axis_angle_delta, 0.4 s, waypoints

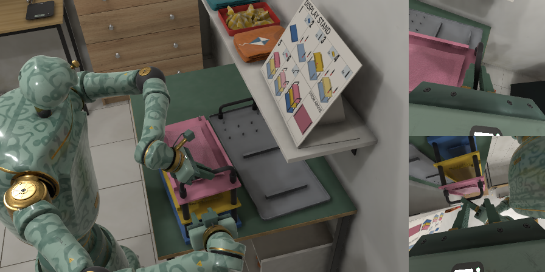R 525 -252 317, -26 87 -43, -96 -29 0, 35. L 545 -83 293, 69 22 -69, 30 -95 0, 13. Base. Camera 575 -957 1237, -3 74 -67, 100 -2 -7

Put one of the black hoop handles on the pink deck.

right position: 0.0 0.0 0.0
left position: 0.0 0.0 -0.4; rotation: -0.64 -0.77 -0.02 0.8; gripper: 0.0
base: 0.0 0.0 0.0
